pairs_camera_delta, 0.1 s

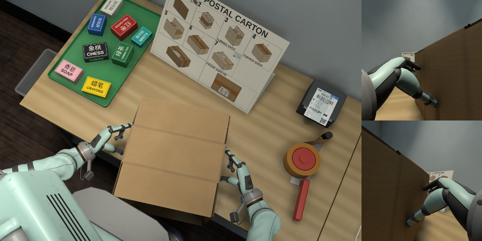R 122 130 1153, -71 -33 62, 23 -94 -24, 57, tips 9 -8 104, 11 86 104, 5 37 61. L -158 56 1180, 87 8 49, -23 94 24, 58, tips 10 9 103, 12 -87 104, 5 -37 62. Base. Camera 1245, 1 -35 -94

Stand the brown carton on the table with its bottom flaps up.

R: position x=-2 y=-7 z=-15 rotation rx=-3.6 ry=-0.9 rz=+0.9 grip=-25 thumb thumb_x=+3 thumb_y=+15 thumb_z=+3 index index_x=+2 index_y=-15 index_z=+3 middle middle_x=+0 middle_y=+0 middle_z=-3 | L: position x=+8 y=-8 z=-21 rotation rx=-2.9 ry=+0.5 rz=+0.6 grip=-2 thumb thumb_x=+7 thumb_y=-2 thumb_z=+1 index index_x=+2 index_y=+0 index_z=+1 middle middle_x=+0 middle_y=+0 middle_z=+0 | base forward=+0 left=+0 turn_left=+0.0
